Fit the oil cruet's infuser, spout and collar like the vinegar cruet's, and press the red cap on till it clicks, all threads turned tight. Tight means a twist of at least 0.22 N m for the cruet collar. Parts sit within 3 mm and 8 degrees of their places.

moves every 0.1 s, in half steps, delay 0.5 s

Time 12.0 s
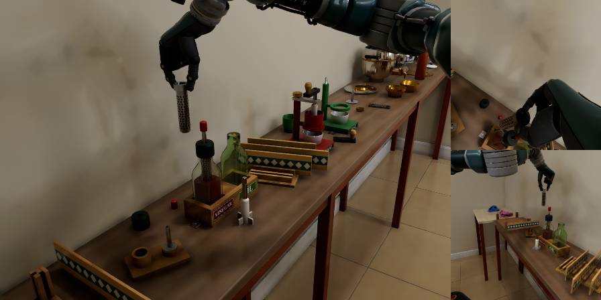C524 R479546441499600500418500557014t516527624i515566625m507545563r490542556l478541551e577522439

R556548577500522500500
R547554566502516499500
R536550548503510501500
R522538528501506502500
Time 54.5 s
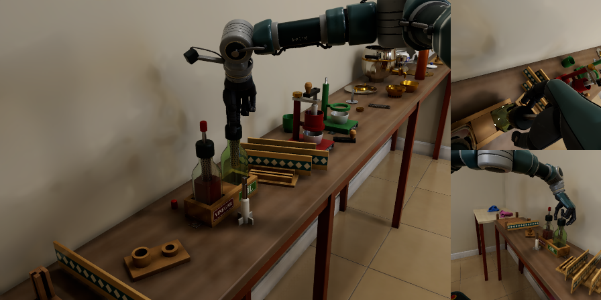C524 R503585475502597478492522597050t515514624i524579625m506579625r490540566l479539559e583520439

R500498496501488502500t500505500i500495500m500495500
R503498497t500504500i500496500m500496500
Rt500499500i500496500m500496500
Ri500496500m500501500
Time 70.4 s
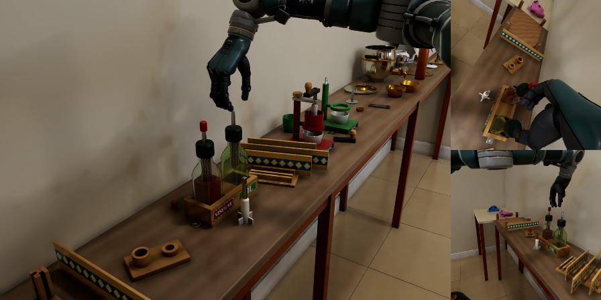C524 R505565466512598515432520429037t515521624i523573625m506573625r490541565l479539559e584519439

R500498478496422501500t500500501l500500501
R497496482496424501500t500501500i500499500m500499500l500500501
R497494486498434501500t500506499i500497500m500497500r500501498l500500499
R496494489498446501500t500499500i500499500m500500501r500501500l501500500e466486494
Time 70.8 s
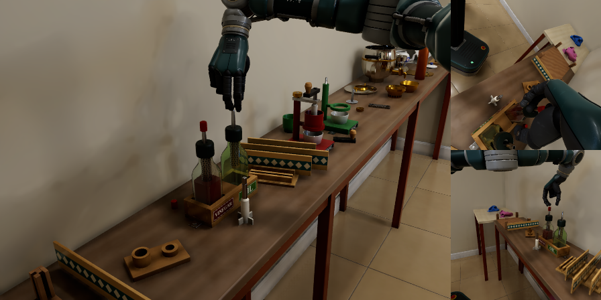C524 R506564461501599517480517404031t515524624i523571625m506570625r490541566l479539559e577519439

R496494489500452500500l501500500
R496492489500450500500m500501500r500500501l500500501
R494492490497444499500t500499500
R493492492497438499500
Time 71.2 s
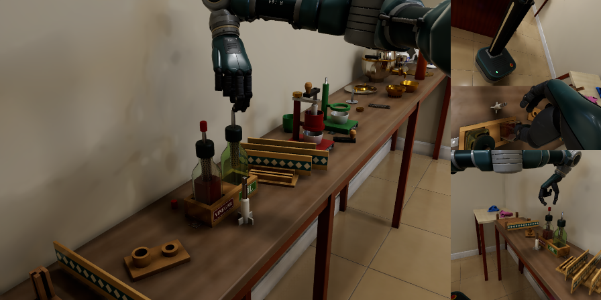C524 R505564457492599512532514406030t515525624i523570625m506569625r490540566l479539560e569520438

R489492494499432498500
R486494492499426496500
R482494492499422496500
R478494493499422496500
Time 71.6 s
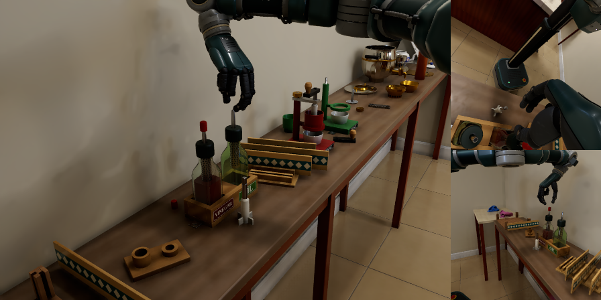C524 R503563455488599507564513424030t515524624i523569625m506569625r490540566l479539560e564515437

R476496494499422496500e468478484
R473496496499422496500e473480485
R470498499499422496500e476488488
R468502500500420496500e479490491
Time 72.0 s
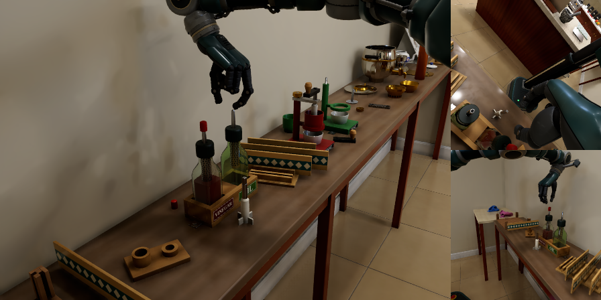C524 R500562454489599498593510463030t515524624i523569625m506569625r490540566l479539560e557505435

R465506503500420496500
R462508502503422497500
R459516505503422497500e494512500
R457522506503422497500e498526505
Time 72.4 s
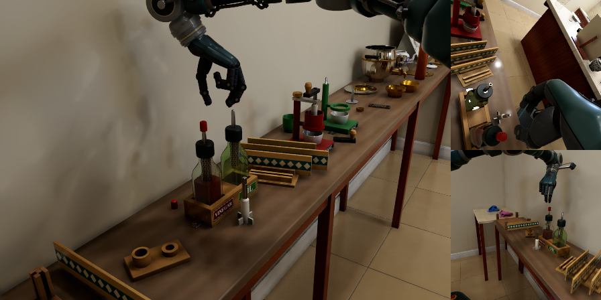C524 R495562453494599492598507518030t515524624i523569625m506569625r490540566l479539560e551500432

R454532509503422497500e503532507
R452542510504422499500e504536509
R449558511504422499500e499544509
R447576514504428499500e493544505
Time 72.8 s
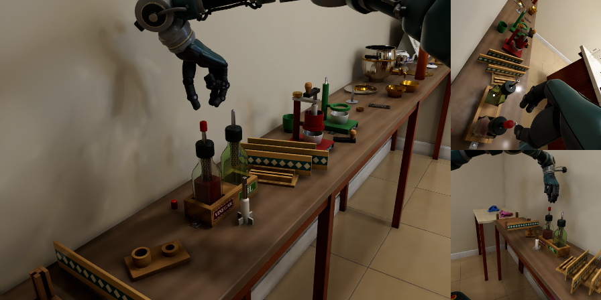C524 R487563454503600491574504567030t515524624i523569625m506569625r490540566l479539560e548498430

R450594515504446499500
R455606511503464501500
R466614507501482502500
R476614505
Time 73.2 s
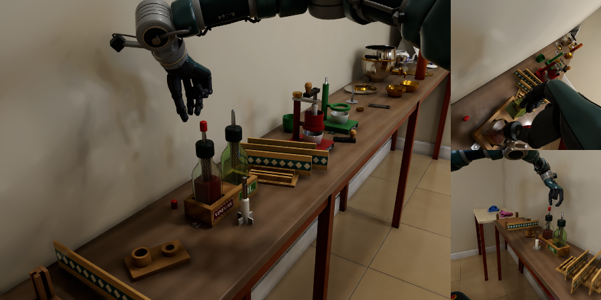C524 R477571457509599496527502596030t515524624i523569625m506569625r490540566l479539560e548504431

R486610503
R492600501
R498574501
R502544499501500502500
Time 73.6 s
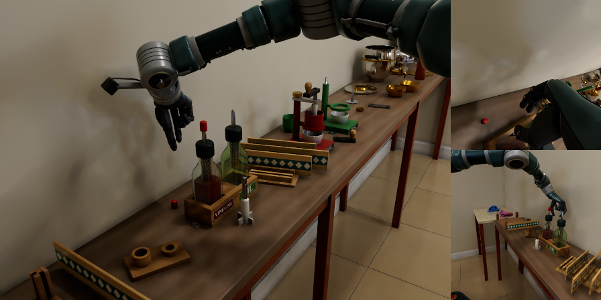C524 R467590460512599501491500600030t515524624i523569625m506569625r490540566l479539560e544512431

R503518497
hold
R501498497
hold
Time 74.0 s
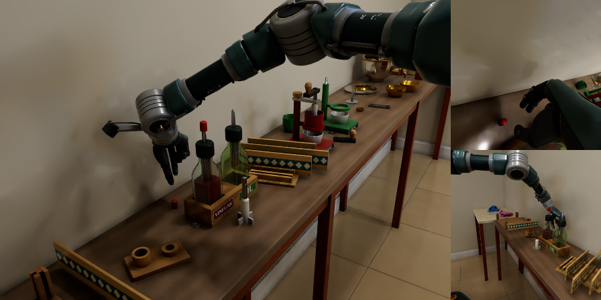C524 R464612461511599501491500600030t515524624i523569625m506569625r490540566l479539560e535521426

hold
R501504497
R503512497
R503526497
R501536497
R501542497
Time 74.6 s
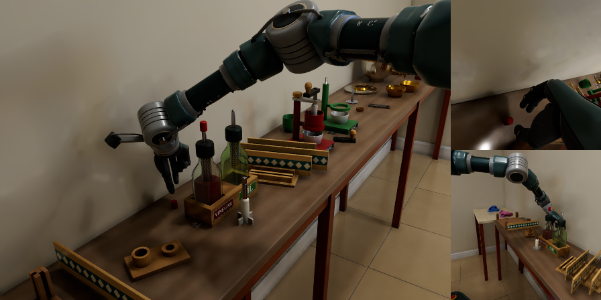C524 R465616461511599501491500600030t515524624i523569625m506569625r490540566l479539560e533524425

R501538497
R503528497
R503516497
R504506499
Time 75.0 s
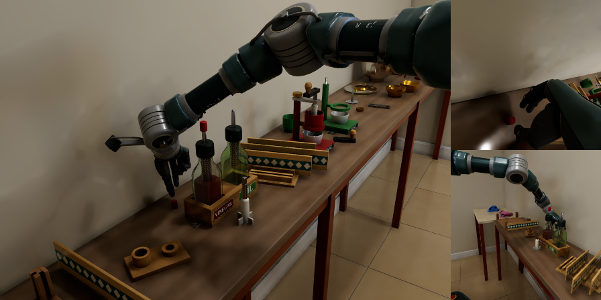C524 R465619461511599501491500600030t515524624i523569625m506569625r490540566l479539560e533526424

hold
R501498497
hold
Rt500503500i500498500m500497500
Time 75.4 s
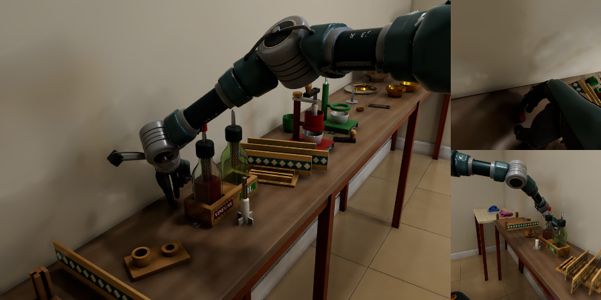C524 R464627461511599501491500600030t515524624i523569625m506569625r490540566l479539560e530531422

Rt500504500i500496500m500495500
Rt500504500m500495500
Rt500504500i500496500m500495500
Rt500503500i500496500m500495500
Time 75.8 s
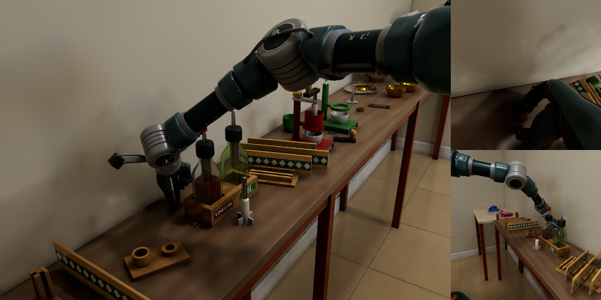C524 R465628461511599501491500600030t515524624i523569625m506569625r490540566l479539560e530532422

Rt500503500i500496500m500495500
Rt500503500i500496500m500495500
Rt500503500i500496500m500495500
Rt500504500i500496500m500495500
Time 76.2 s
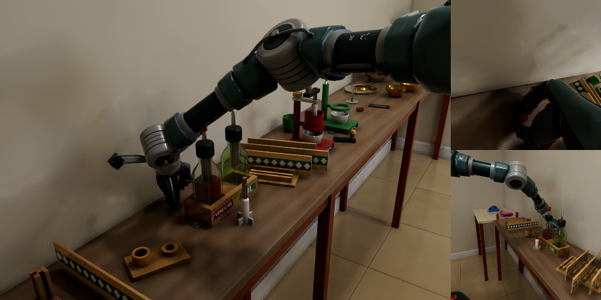C524 R464628461511599501491500600022t515528624i523566625m506565625r490540566l479539560e530532422

Rt500499500i500496500m500500499
Ri500496500m500501499
Ri500495500
Rt500503500i500500499m500499500
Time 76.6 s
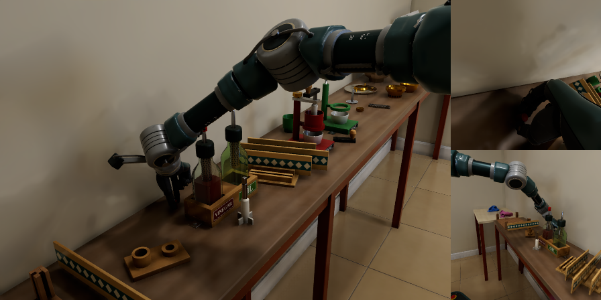C524 R464628461511599501491500600014t515531624i523561625m506559625r490540566l479539560e530532422

Rt500508498i500499499m500497499r500500499l500500499
Rr500500497l501500497
Rt500505499
Ri499497499m500497499r500500497l501500497
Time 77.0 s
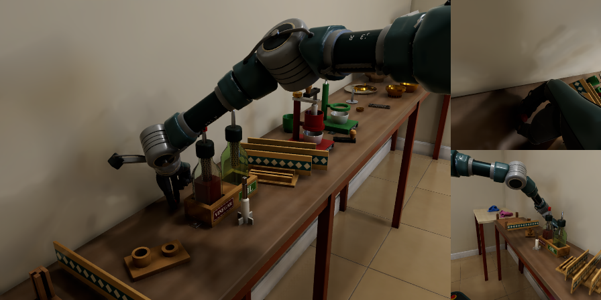C524 R464628461511599501491500600012t515531625i524557625m506558625r490540566l479539560e530532422

Rt500505499m500496499r500500497
Rl500500498
R502494499t500506498r500501498l500501498
R502482499r500501498
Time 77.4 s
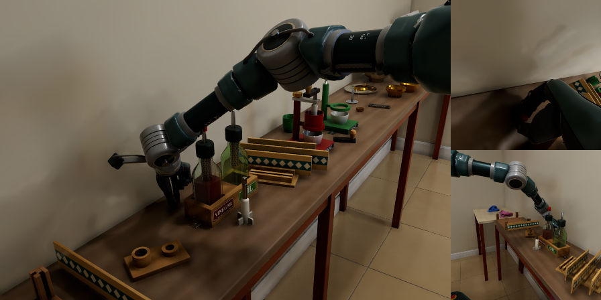C524 R464628461511599501491500600009t516533624i524556625m506558625r490540565l479539559e530532422

R503466497l500501498
R504438499m499496498r499501498
R506412500t500506498l500501499e525450520
R511392500500498500500
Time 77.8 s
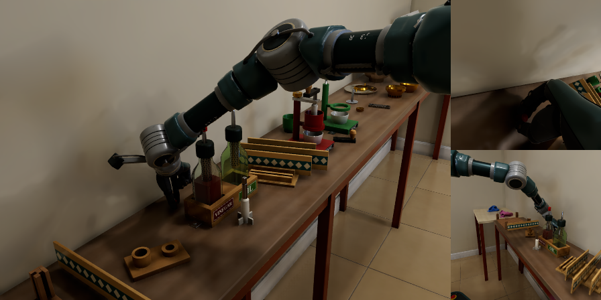C524 R464628461511599501491500600009t516533624i524556625m507557626r490540561l479539556e530532422

R518386502500496500500t500507498r500501499l500500499
R529386508500492500500i499497499l500500499
R540388515500488500500t500508498m500496498r500501498
R550392517500482500500l500501499
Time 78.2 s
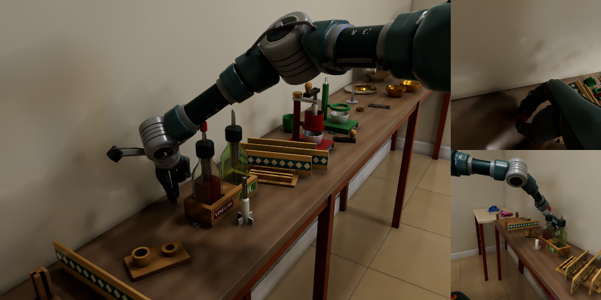C524 R464622461511599501491500600009t516533624i524556625m506557626r490541559l479540553e532528424

R555398520499478498500
R564404522499474498500
R573412528500470500500
R583422532500466500500
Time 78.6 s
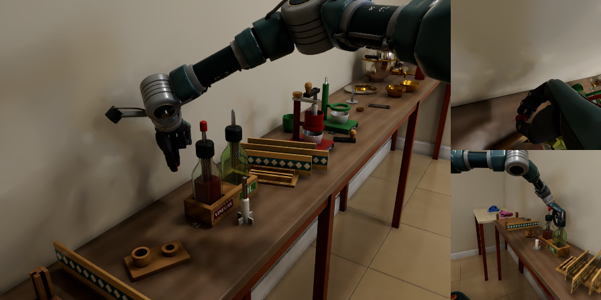C524 R467600462510599502488500599008t516533624i523556625m506557625r490542558l478541552e542516430

R590434534500464500500
R590450534500466500500
R581466531500470500500
R560486522499478498500
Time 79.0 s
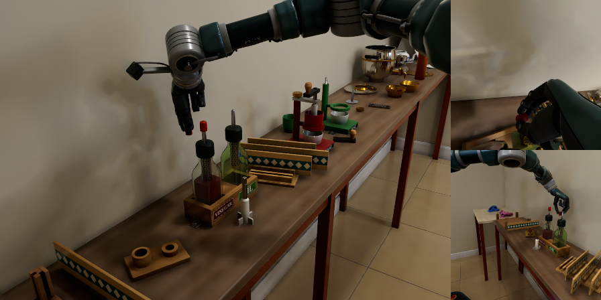C524 R478579466510599503473500596008t516534624i523556625m506557625r490543556l478542551e562513437

R537500512501488497500
R516504502
hold
R501498497
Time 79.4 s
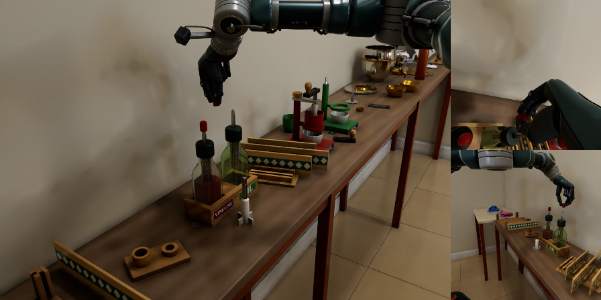C524 R495565474508600505451500587008t516534624i523556625m506557625r490543556l478542551e586521438

hold
Rt499507498m500495498
R500502496
R499508492499500503500e504508499
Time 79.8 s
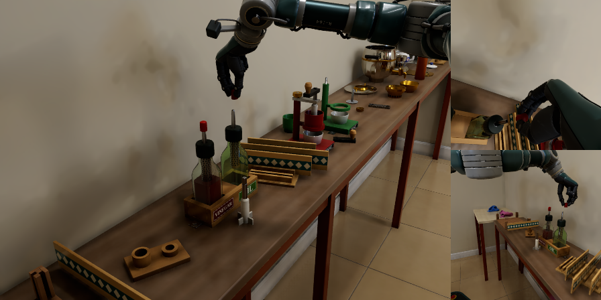C524 R503564477509599506442500582008t516534624i523556625m506557625r490543556l478542551e594525437

R499516485e506510498
R498520484499500503500e504508499
R499516485499500503500
R500512489
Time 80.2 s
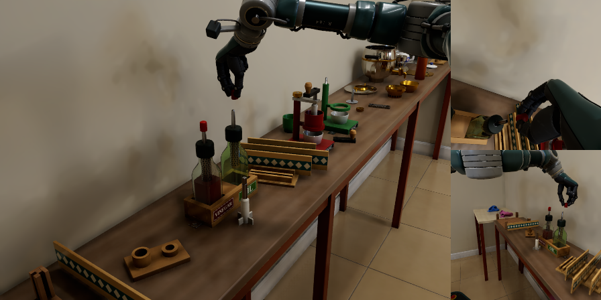C524 R503564477509599506442500582008t516533624i523556625m506557625r490543556l478542551e594525437

hold
hold
hold
R501504497
